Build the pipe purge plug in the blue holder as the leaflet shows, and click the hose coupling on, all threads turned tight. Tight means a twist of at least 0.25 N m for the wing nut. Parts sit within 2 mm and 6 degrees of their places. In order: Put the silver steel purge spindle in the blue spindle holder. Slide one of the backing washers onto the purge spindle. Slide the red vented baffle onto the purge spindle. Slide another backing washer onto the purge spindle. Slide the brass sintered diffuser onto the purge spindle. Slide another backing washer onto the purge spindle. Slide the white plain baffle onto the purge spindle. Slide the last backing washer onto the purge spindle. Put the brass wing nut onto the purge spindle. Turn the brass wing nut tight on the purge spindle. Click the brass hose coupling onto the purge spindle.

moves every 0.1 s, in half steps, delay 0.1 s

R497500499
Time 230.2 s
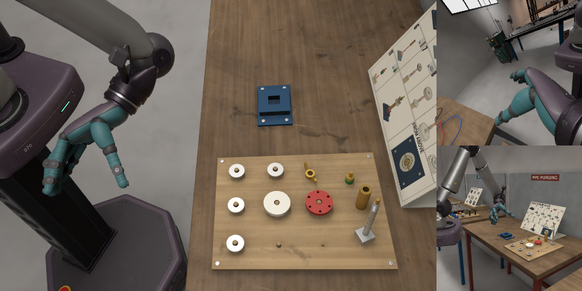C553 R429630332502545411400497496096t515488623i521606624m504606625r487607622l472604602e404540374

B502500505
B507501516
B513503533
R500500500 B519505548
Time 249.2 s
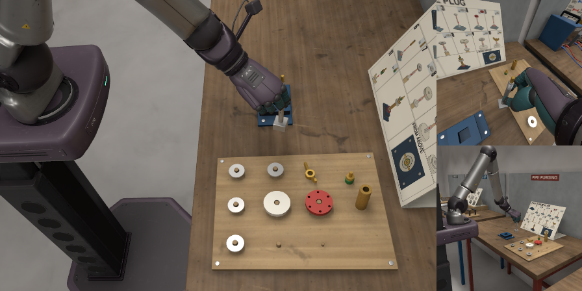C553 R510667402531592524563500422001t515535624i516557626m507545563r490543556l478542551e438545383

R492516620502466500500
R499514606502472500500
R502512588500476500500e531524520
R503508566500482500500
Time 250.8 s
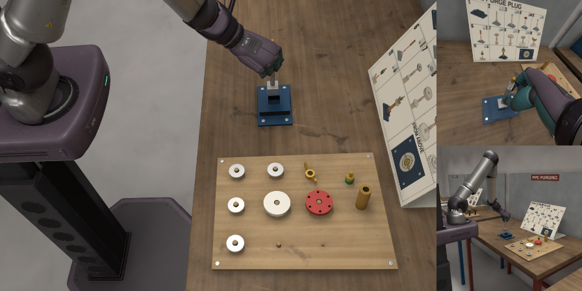C553 R509671433522592532582500443001t515535624i516557626m507545563r490543556l478542551e447551391

hold
hold
hold
R498496496
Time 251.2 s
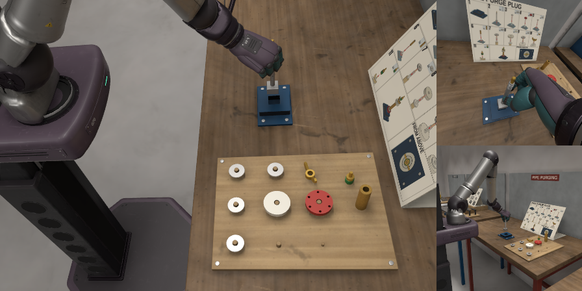C553 R509671433522592532582500443001t515535624i516557626m507545563r490543556l478542551e447551391

hold
hold
R498506496
R500516496
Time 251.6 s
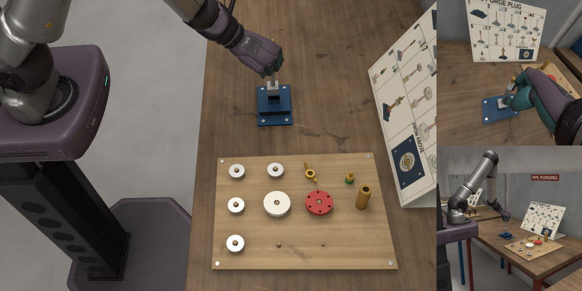C553 R509671433522592532582500443001t515535624i516557626m507545563r490543556l478542551e447550391

R500524494
R502528494
R500526494
R500522496
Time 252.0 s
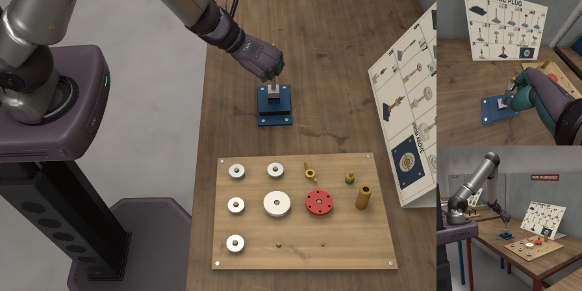C553 R509675433522592532582500443001t515535624i516557626m507545563r490543556l478542551e450553390

R498516496
R498510498
R498508498
R498506498
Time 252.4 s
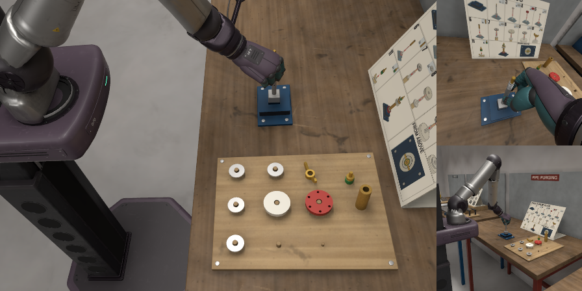C553 R510679432522592532582500443001t515535624i516557626m507545563r490543556l478542551e453556390

R498508498
R498508498
R496508498i501494498
Ri501495498
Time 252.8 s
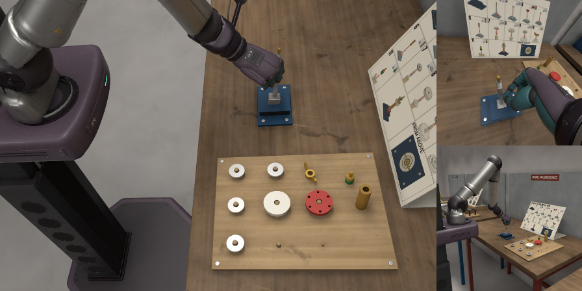C553 R510680432522592532582500443000t516540623i517551624m507545563r490543556l478542551e454557390

Rt500500502i500500502m500498512r500497510l501497509
hold
Rt500502501
Ri500497499
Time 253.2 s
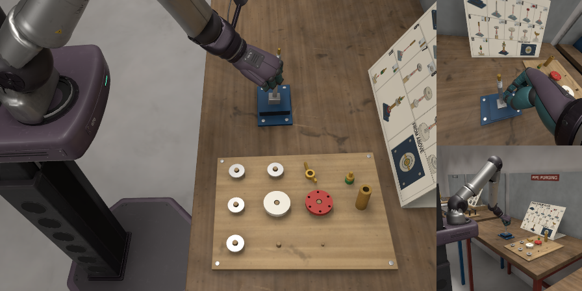C553 R509681432522592532582500443000t515539624i517552626m507543572r490540563l479539558e454558390

R498500498t500507498i501494498m500500499l500501499
Rt500506498i500495498m500500497r500501498l500500498
Rt500505499i500498500l500500498
R498500498t500504499i500501500r500500499l500500499
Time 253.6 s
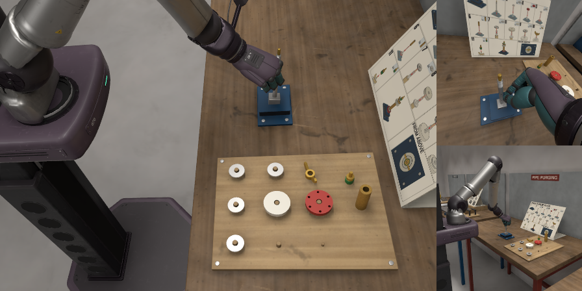C553 R509681432522592532582500443000t515538625i517549625m507543573r490541565l479539559e455558390

Rt500505499i500499500m500500501
Rt501507498i501495498m500500499r500500499l500501499
R498498498t501505499i501496499r500500499
Rt500496499i499504500m500501500r500500501l501500501
Rt500487500i498514501m500500503r500500502l500500502
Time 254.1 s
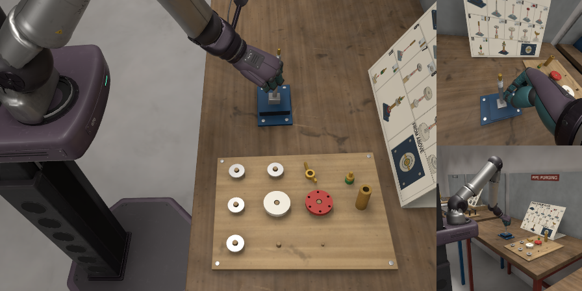C553 R509681432522592532582500443000t515541625i517552626m507543571r490541563l478540557e455558390

Rt500485500i498518501r500500502l500500502
Ri499512499l500500501
Ri500505499r500500501
hold
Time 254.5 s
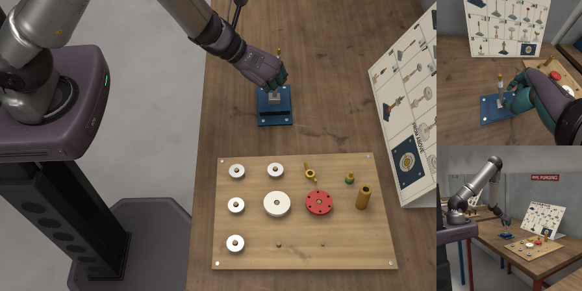C553 R509681432522592532582500443014t515526625i515567626m507543574r490540565l478539559e455558390

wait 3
R500498502
R502500508
R505500514
R507502516
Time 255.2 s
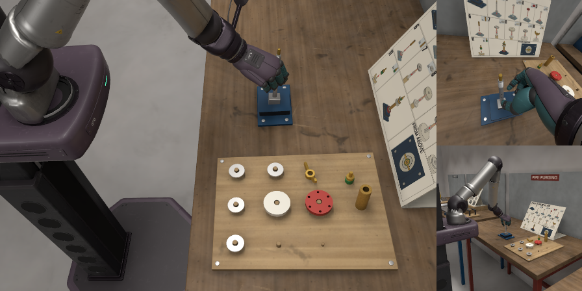C553 R510681433522592532582500443016t515525625i515568625m507543574r490540566l478539559e455558391

R505500514
R502500508
hold
hold
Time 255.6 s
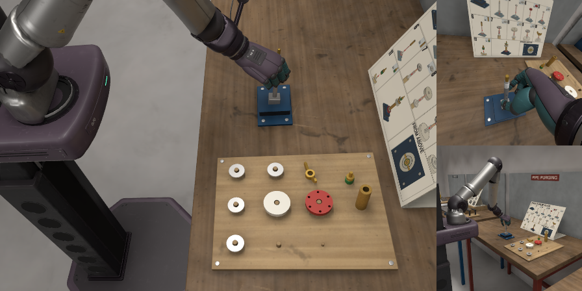C553 R511682435522592532582500443016t515525625i515568625m507543574r490540566l478539559e456559392

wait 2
Rt500506500i500495500
hold
Rt500506500i500495500
Rt500505500i500495500
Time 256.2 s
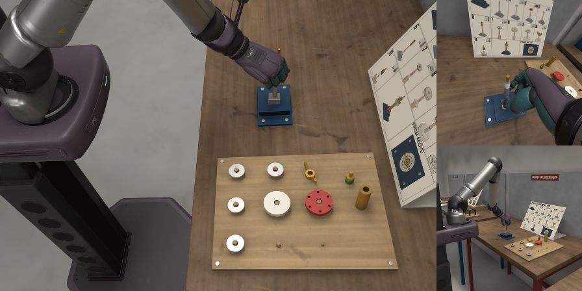C553 R511682435522592532582500443009t515530625i515564626m507543574r490540566l478539559e456559393

Rt500505500i500495500
Rt500505500i501494500
Rt500505500i501494500
Rt500505500i501494500
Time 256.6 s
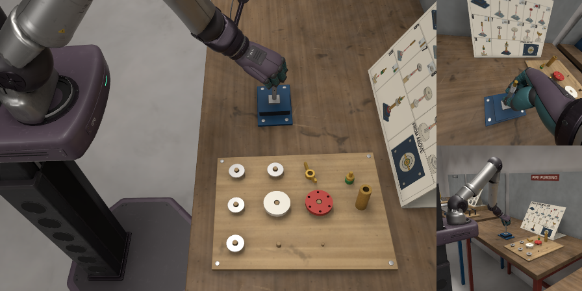C553 R511682435522592532582500443000t515536625i516558626m507543574r490540566l478539559e456559393

Rt500505500i501494500
Rt500502499
Rt500505498i500495498m500500499r500500499
Rt500509496i501492496m500500497r500500497l501500497
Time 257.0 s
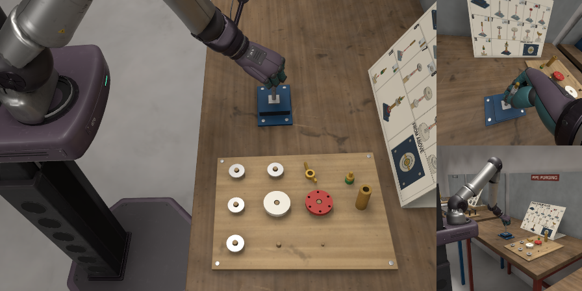C553 R511682435522592532582500443000t515539625i517552626m507543574r490540566l478539559e456559393

R496498496t500510496i501492496
R492496492t500510497m500500497r500500497
R489496485t500505499i500499500m500500497r500500497l501500498
R487496483m500500497l500500498
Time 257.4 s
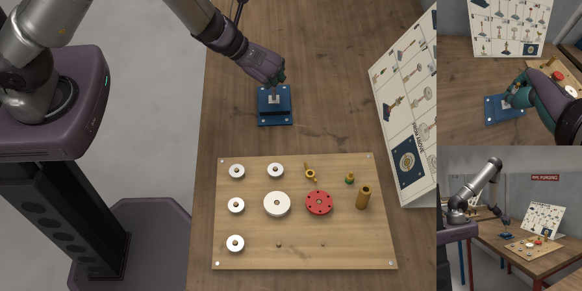C553 R510682435522592532582500443000t516541624i517547623m507544571r490540563l479539557e456559392

R489496483m500500497r500500497l500500498
R491498486t499506498m500500497r500500497l500500498
R493502490t499507498i501496499m500500497r500501498l500501498
R494506492t499509497i501495498m500500497r500501498
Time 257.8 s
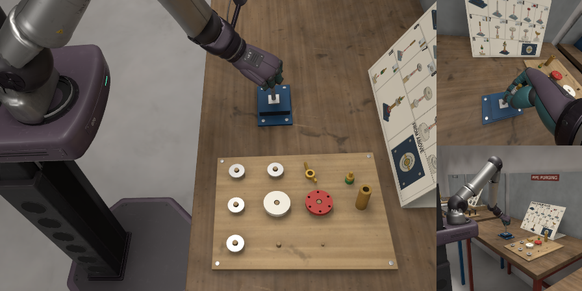C553 R509681433522592533583500444000t517539625i517550624m506545568r490540559l479540554e455558391

R494508494t499510496i501493497m500500497l500501498
R496510494t499511496m500500497r499501498
R496510494m500500497l500501499
R496510494l500501499
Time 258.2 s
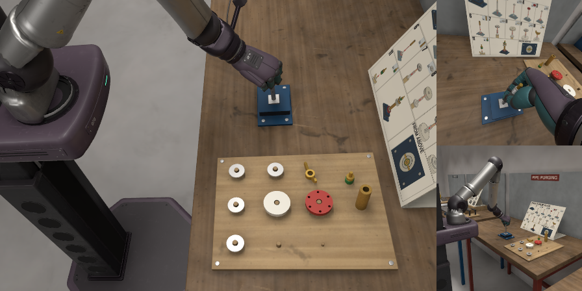C553 R509682433522592532583500444000t517539624i517550625m506545564r490542557l478541552e455559391

R496510494r500501499
hold
Rr500501499
hold
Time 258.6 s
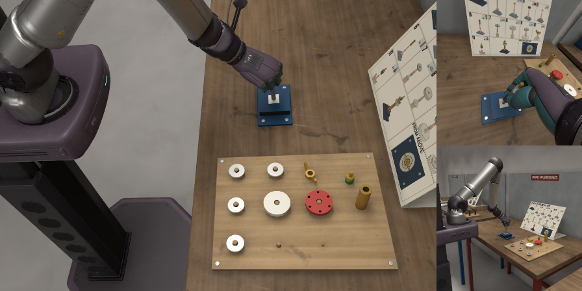C553 R509683433522592532583500444000t517539624i517550624m506545563r490543556l478542551e456560391

hold
Rt499508497i501495498m500500501r500500501l500500501
Rt499499499i500505500m500501503r500499504l501498502
Rt498489500i498515501m500499508r500498508l500499504
Rt498486500i498519501m500499509r500499506l500498505
Rt497486500i498517501l500499504
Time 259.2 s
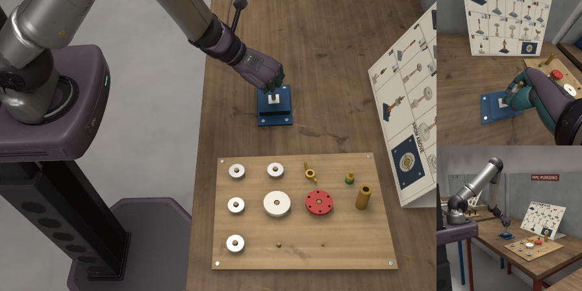C553 R509684432522592532582500443003t517533624i516559625m506544568r490541562l478540554e456560391

Rt499492500i499507500m500499504r500500502l500500502
Rt500498500m500500502r500500502l501500502
hold
Rr500500501l501500502
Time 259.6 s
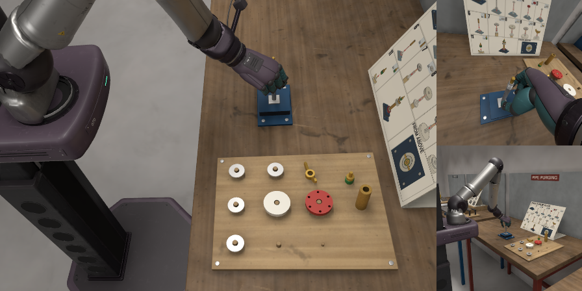C553 R509684432522592532582500443018t515523624i515570625m507543574r490541565l478539558e456560391

Rr500499501
Rl500500501
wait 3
R485480477t500491500i500509500
R474464453500504500500
R470458414500514500500
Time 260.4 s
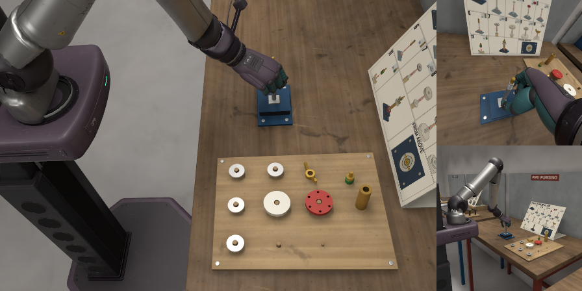C553 R509683432522592532582500443020t515523624i515571625m507544574r490540566l478539559e456559391

R474466389500526500500
R481484369500536502500
R485500361500540502500t500499500e478488455
R487516359498540502500e494504452
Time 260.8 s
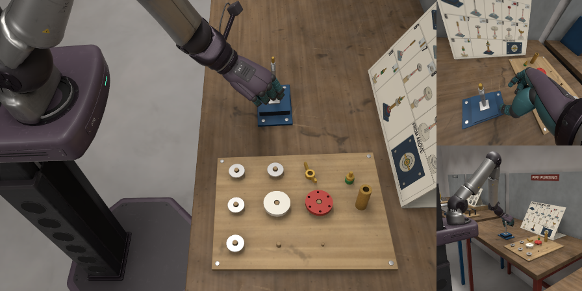C553 R504678416526592529575500434031t515515624i515579625m507544574r490540566l478539559e448552385

R487530363498540500500
R489544369498540500500
R490552377498536500500
R491550397500530500500
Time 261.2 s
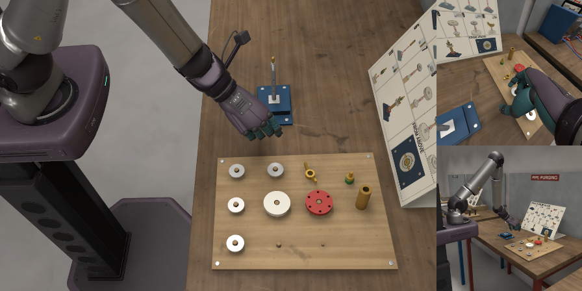C553 R503682392531592522558500418032t515515624i515579625m507544574r490540566l478539559e448554376

R492540421500524500500
R492524452
hold
hold
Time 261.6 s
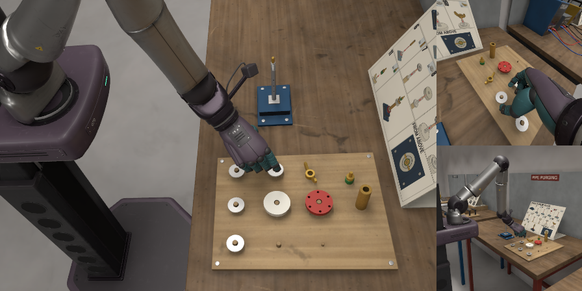C553 R502689378534593517545500411032t515515624i515579625m507544574r490540566l478539559e452559370

hold
hold
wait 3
R504512502
R508528504
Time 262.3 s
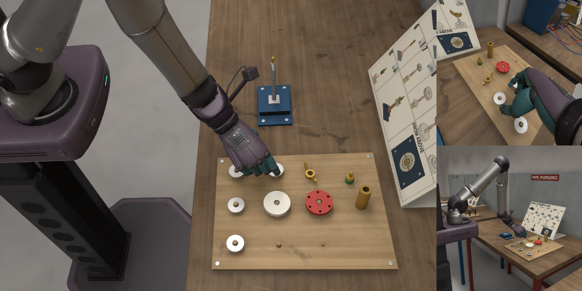C553 R502690377534593517544500410032t515515624i515579625m507544574r490540566l478539559e452560370

R512542505
R512546505
R510540504
R504534504
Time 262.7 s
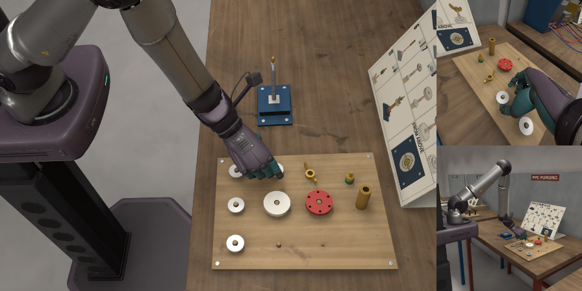C553 R504695377534593517544500410032t515515624i515579625m507544574r490540566l478539559e457565370

R502522502
R500514500
hold
hold
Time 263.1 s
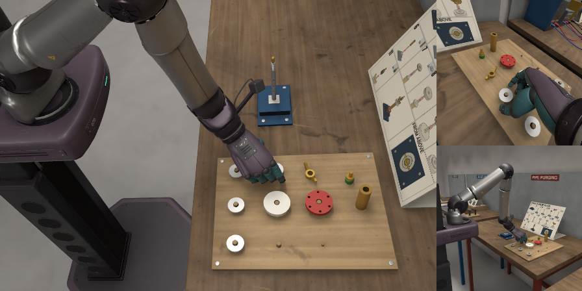C553 R505700378534593517544500410032t515515624i515579625m507544574r490540566l478539559e460570369

R498500500
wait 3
Rt500505500i500495500
hold
Rt500505500i500495500
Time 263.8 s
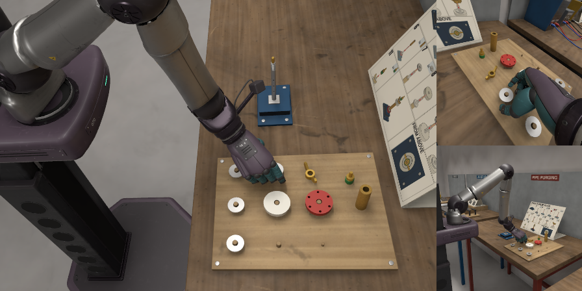C553 R505701378534593517544500410030t515516624i515578625m507544574r490540566l478539559e460570369

Rt500504500i500495500
Rt500504500i500495500
Rt500504500i500495500
Rt500499500i500499500
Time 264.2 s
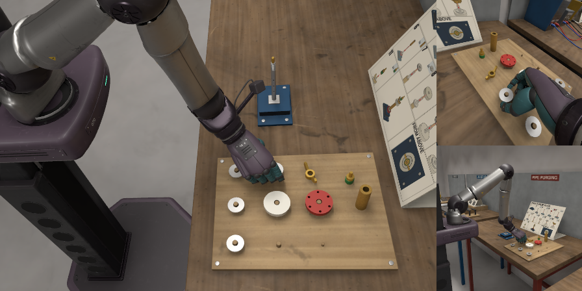C553 R505701378534593517544500410022t515521624i515572625m507544574r490540566l478539559e460570369

Rt500504499i501495499
Rt500508498i501491498m500500497r500500497l501500498
Rt500512498i501489498
Rt501511498m500500497r500500497l501500497
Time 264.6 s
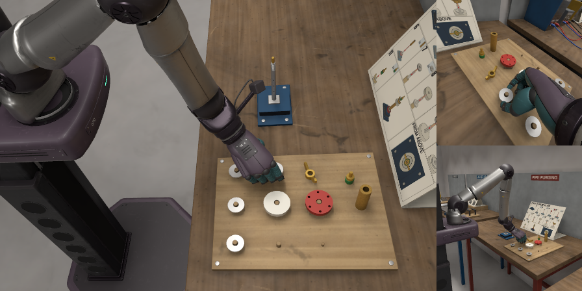C553 R505701378534593517544500410020t515522624i515570625m507544573r490540565l479539559e460570369

Rt501512498i501489498m500500497r500500497
Rm500500497l501500498
R498490498m500500497r500500497l500500498
R498478500i502488497m500500497l500500498
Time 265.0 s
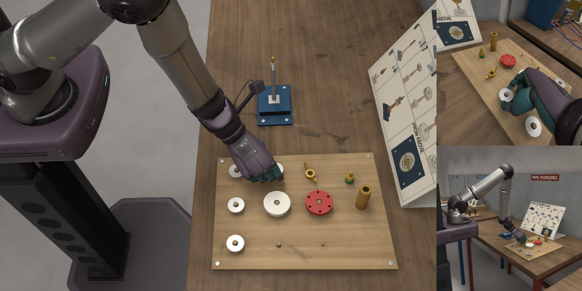C553 R505701378534593517544500410019t515523624i515569625m507544569r490540562l479539556e460570369

R498458504m500500497r500501497l500500498e476464505
R497438514e463448512
R498422536502498496500m500500497r500501498l500501498
R499414562502494494500
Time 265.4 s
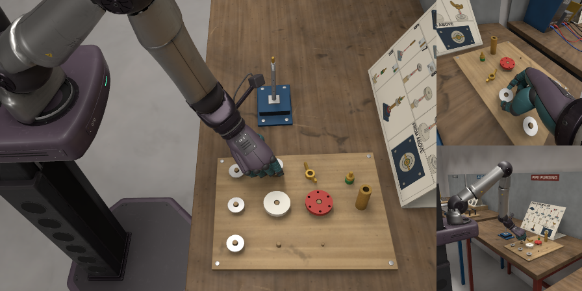C553 R505695379534593517544500410019t515523624i515569625m507544566r490541558l479539553e457565370

R498412582504492492500
R499412592504490492500m500501499r500501499l500501499
R499412594504490492500
R499412594504490492500
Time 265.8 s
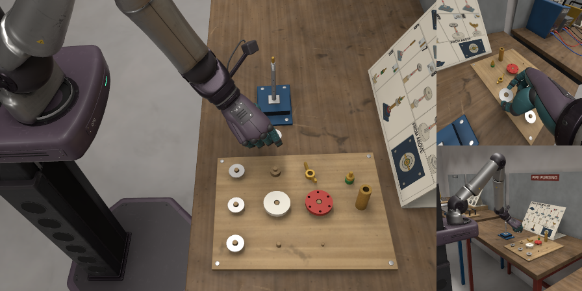C553 R505681391537591520547500412019t515523624i515569625m507544563r490541557l478541552e449554377

R499416596504490492500r499501499
R499422600506490492500
R499440604506490492500
R499456606506490492500e494492532
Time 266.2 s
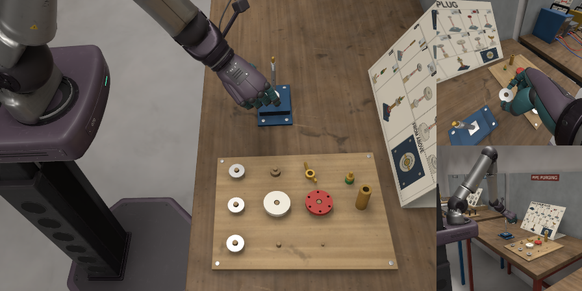C553 R505666407540589524552500415019t515523624i515569625m507545563r490542556l478541551e440546385

R499476594504492492500e511504527
R500488574504494494500
R500494544
hold
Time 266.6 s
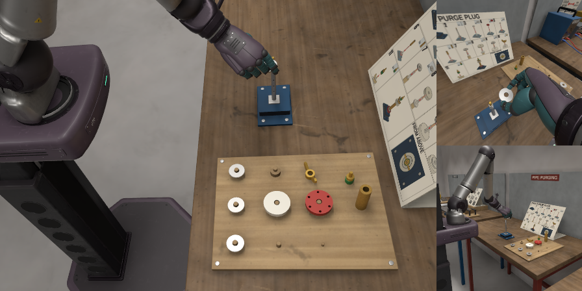C553 R506661424542586528556500417019t515523624i515569625m507545563r490542556l478541551e440545390

R496498504
hold
hold
hold
hold
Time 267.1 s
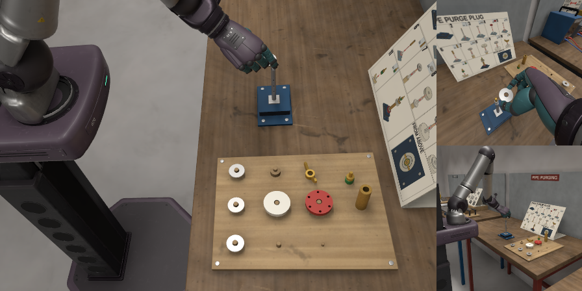C553 R506661426542586529557500418019t515523624i515569625m507545563r490542556l478541551e440545391

R505502514
R513504529
R514508535
R513512529
R505518516
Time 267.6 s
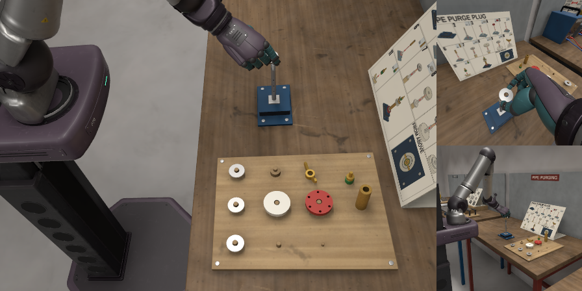C553 R507662430542586529557500418019t515523624i515569625m507545563r490542556l478541551e443547392

R502522506
R498524500
R498522500
R496518498
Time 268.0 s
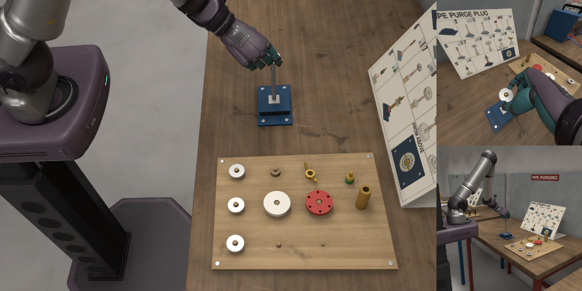C553 R508665432542586529557500418019t515523624i515569625m507545563r490542556l478541551e447550394

R498512498
R498508498
hold
R500502500
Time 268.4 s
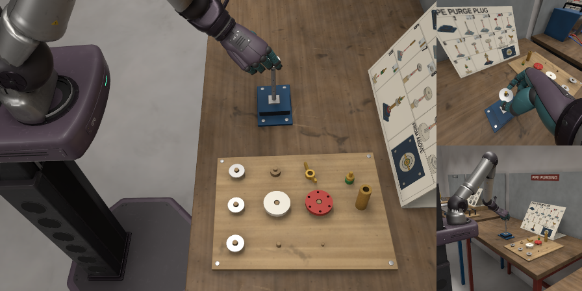C553 R508668433542586529557500418019t515523624i515569625m507545563r490542556l478541551e449552395

hold
hold
hold
R496508496
R496518496
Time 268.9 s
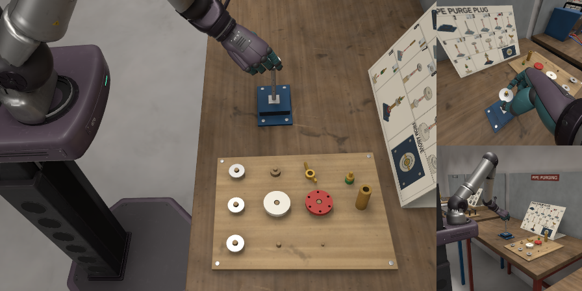C553 R509668433542586529557500418019t515523624i515569625m507545563r490542556l478541551e449552395

R496524496
R496522498
R496518498
R496512498
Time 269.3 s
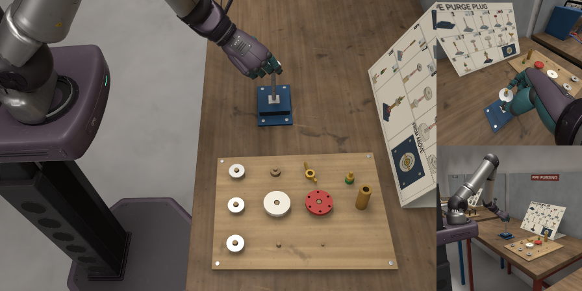C553 R508672432542586529557500418019t515523624i515569625m507545563r490542556l478541551e452555395

R498506500
R500506500498500500500t502512498i501489498
R500516500496500506500
R500530500489500513500
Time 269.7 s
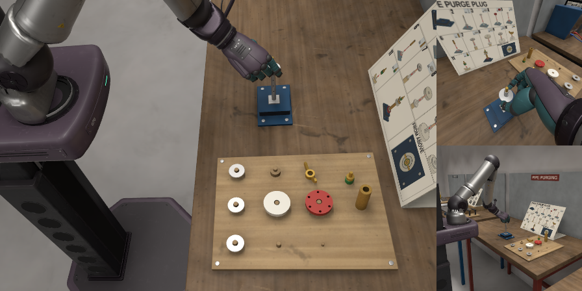C553 R508674433542586529557500418019t516523624i515569625m507545563r490542556l478541551e453556396

R502552500487500519500
R502572500485500521500
R500586500
R498588500
